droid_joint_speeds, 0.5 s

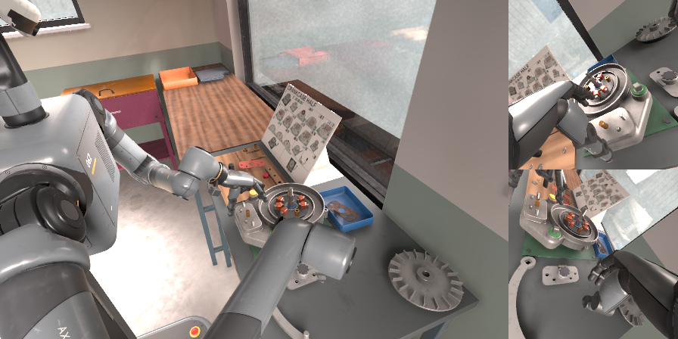R joints 17 70 -27 117 75 -54 -11, 533 -252 133, 1 -2 -100, 66 75 -1, 30, tips 17 24 123, 26 70 125, 6 70 124, -13 41 66. L joints 15 23 -56 126 -13 -99 69, 443 33 133, 6 -2 -100, -99 -15 -6, 96, tips 17 11 123, 29 -104 124, 6 -99 125, -13 -40 67. Torso joints 759. Base. Camera 286 -575 702, 24 78 -58, 93 -35 -8

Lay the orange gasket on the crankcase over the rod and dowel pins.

[0.00, 0.00, 0.00, 0.00, 0.00, 0.00, 0.00, 0.68, 0.000, 0.000, 0.000, 0.000, 0.000, 0.000, 0.000, 0.000, 0.000, 0.000, 0.000, 0.000, 0.00, 0.00, 0.04, -0.01, 0.01, -0.03, 0.00, 0.10, -0.001, -0.019, 0.004, -0.003, 0.022, 0.004, 0.000, 0.018, 0.002, 0.000, 0.000, 0.000, 0.000, 0.000, 0.000, 0.000]
